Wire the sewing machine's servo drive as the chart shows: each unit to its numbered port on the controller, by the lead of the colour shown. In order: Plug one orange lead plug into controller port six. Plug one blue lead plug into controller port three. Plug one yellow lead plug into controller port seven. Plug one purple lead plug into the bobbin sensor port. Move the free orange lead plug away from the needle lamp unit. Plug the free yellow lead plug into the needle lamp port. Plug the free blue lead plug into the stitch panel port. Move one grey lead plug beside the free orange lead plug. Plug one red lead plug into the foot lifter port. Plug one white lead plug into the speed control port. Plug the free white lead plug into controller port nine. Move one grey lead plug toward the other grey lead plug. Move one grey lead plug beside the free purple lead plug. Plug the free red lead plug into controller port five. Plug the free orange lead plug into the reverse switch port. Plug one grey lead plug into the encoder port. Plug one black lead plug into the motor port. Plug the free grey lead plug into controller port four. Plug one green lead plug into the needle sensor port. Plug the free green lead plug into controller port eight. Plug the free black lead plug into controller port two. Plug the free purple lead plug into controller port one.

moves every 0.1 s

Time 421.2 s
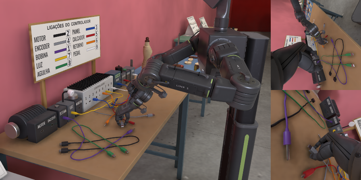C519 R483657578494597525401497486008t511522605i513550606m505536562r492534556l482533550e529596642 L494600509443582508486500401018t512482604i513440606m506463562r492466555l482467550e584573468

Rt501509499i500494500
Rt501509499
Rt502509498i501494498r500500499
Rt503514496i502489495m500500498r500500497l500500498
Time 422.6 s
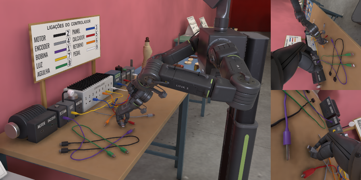C519 R483657578494597525401497486004t510525605i514547605m505537555r492534549l482533544e529596642 L494600509443582508486500401018t512482604i513440606m506463562r492466555l482467550e584573468

R501501501t505524491i504481491e498496497
Rt505525491i504480491e493486495
Rr499501499l500501499e489476492
Re488471491
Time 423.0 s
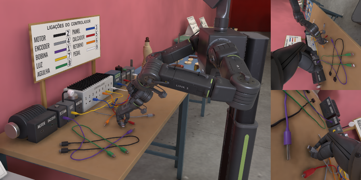C519 R483657578493597525401497486004t510526605i513547605m505538553r492535548l482534543e527592641 L494600509443582508486500401018t512482604i513440606m506463562r492466555l482467550e584573468

R502496503500498500500
R504490505500495500500
R507484508500490500500t505522492i503482492r500501499l500501500
R510480511500486500500t504515495i502488495m500500499
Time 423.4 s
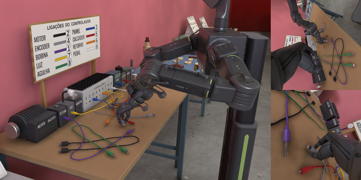C519 R484654579492596525402497479004t511526605i515548606m505538553r491536547l482535543e524585643 L494600509443582508486500401018t512482604i513440606m506463562r492466555l482467550e584573468

R512484513500482500500t504514496i501489496
R514490515500479500500t504515495i500486494
R514495516500477500500t504517494i503483493
R515497516500476499500t503519493i504481492
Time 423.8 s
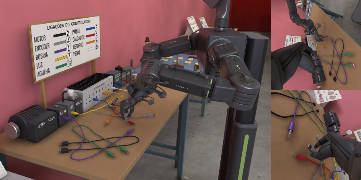C519 R488651584486596522410497456004t513527605i516548606m505538552r491536547l482535543e523581654 L494600509443582508486500401018t512482604i513440606m506463562r492466555l482467550e585573468

R516498517500476499500t502521492i503479491
R516497517500476499500t503523491i502477489
R516497517500477500500
R516497517500476500500
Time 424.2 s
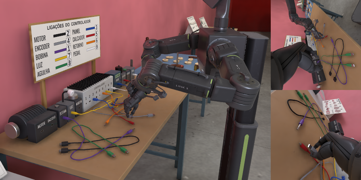C519 R492650589480596518425497434004t512527605i514548606m505538552r491536547l482535543e523578665 L494600509443582508486500401018t512482604i513440606m506463562r492466555l482467550e585573468

R515498516500476500500i503478490e504485527
R515498517500476500500e504482525
R515498517500477499500e505483524
R515498517500477499500e506483524
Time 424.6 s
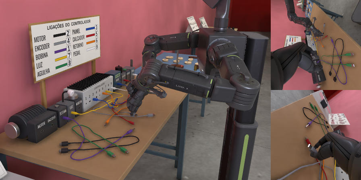C519 R497650594476596512446497416004t512527605i514548606m505538552r491536547l482535543e525573674 L494600509443582508486500401018t512482604i513440606m506463562r492466555l482467550e585573468

R515498517500476499500e506482522
R515498517500476500500e505480518
R514497517500476500500
R513498518500476500500
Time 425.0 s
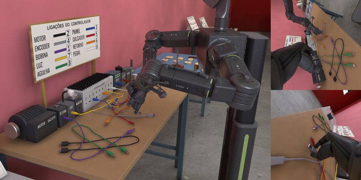C519 R502649599474596506470497405004t512527605i514548606m505538552r491536547l482535543e527567681 L494600509443582508486500401018t512482604i513440606m506463562r492466555l482467550e585573468

R510499519500476499500
R507501520500476499500
R504501521500477499500t503522492
R503501522500477500500
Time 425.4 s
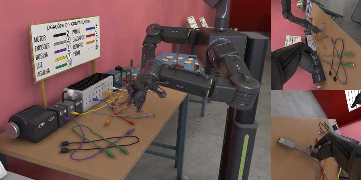C519 R504649605474596498497497400004t512527605i514548606m505538552r491536547l482535543e527558683 L494600509443582508486500401018t512482604i513440606m506463562r492466555l482467550e585573468

R502501522500477500500
R502501522500476500500e497477489
R502501522500476500500e499485494
R503502523501476499500e501493500
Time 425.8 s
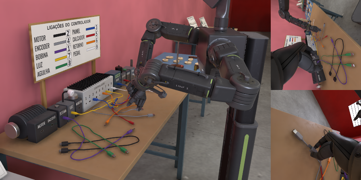C519 R504650611475596490524496403004t512527605i514548606m505538552r491536547l482535543e527551680 L494600509443582508486500401018t512482604i513440606m506463562r492466555l482467550e585573468

R503502524502476499500e502499504
R503502524502476499500
R503502523501476500500
R503502523500476500500e501507504
